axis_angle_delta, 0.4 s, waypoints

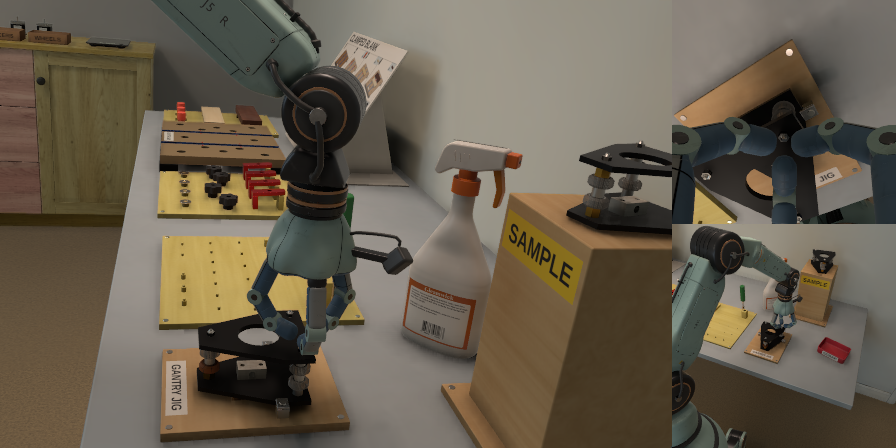R 453 -243 80, 0 0 -100, -95 -32 0, 13, tips 0 -15 133, 12 7 132, -12 8 132. Base. Camera 204 -803 440, 41 84 -34, 91 -40 10

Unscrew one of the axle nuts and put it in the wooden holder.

position: 0.0 0.1 -1.5; rotation: 0.01 -0.07 -1.00 0.3; gripper: 1.4; thumb: 0.0 0.0 0.0; index: 0.0 0.0 0.0; middle: 0.0 0.0 0.0
base: 0.0 0.0 0.0
